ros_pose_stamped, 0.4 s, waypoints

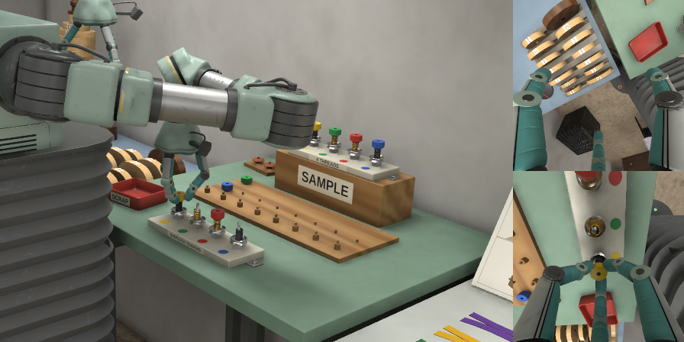R 347 -128 65, 0 0 -100, -81 58 0, 17, tips 0 -17 146, 16 6 146, -11 11 146. L 382 232 260, 0 0 -100, 0 -100 0, 142, tips 0 82 147, 71 -41 147, -71 -41 147. Base. Camera -494 -1268 559, 64 70 -30, 75 -66 4
right_pose: {position: {x: 0.3473, y: -0.1285, z: 0.0653}, orientation: {x: -0.457, y: 0.889, z: 0.002, w: 0.001}}
right_gripper: {position: 0.0172}
right_thumb: {thumb_x: 0.0000, thumb_y: -0.0167, thumb_z: 0.1459}
right_index: {index_x: 0.0161, index_y: 0.0065, index_z: 0.1456}
right_middle: {middle_x: -0.0111, middle_y: 0.0112, middle_z: 0.1457}
left_pose: {position: {x: 0.3820, y: 0.2320, z: 0.2600}, orientation: {x: 1.000, y: 0.001, z: -0.001, w: 0.000}}
left_gripper: {position: 0.1421}
left_thumb: {thumb_x: 0.0000, thumb_y: 0.0820, thumb_z: 0.1466}
left_index: {index_x: 0.0711, index_y: -0.0410, index_z: 0.1465}
left_middle: {middle_x: -0.0711, middle_y: -0.0410, middle_z: 0.1465}
base: {forward: 0.0000, left: 0.0000, turn_left: 0.000}

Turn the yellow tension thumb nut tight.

right_pose: {position: {x: 0.3467, y: -0.1292, z: 0.0696}, orientation: {x: -0.455, y: 0.891, z: 0.002, w: -0.001}}
right_gripper: {position: 0.0226}
right_thumb: {thumb_x: 0.0000, thumb_y: -0.0205, thumb_z: 0.1462}
right_index: {index_x: 0.0184, index_y: 0.0084, index_z: 0.1460}
right_middle: {middle_x: -0.0141, middle_y: 0.0132, middle_z: 0.1461}
left_pose: {position: {x: 0.3818, y: 0.2318, z: 0.2601}, orientation: {x: 1.000, y: 0.001, z: -0.001, w: 0.000}}
base: {forward: -0.0001, left: 0.0000, turn_left: 0.000}
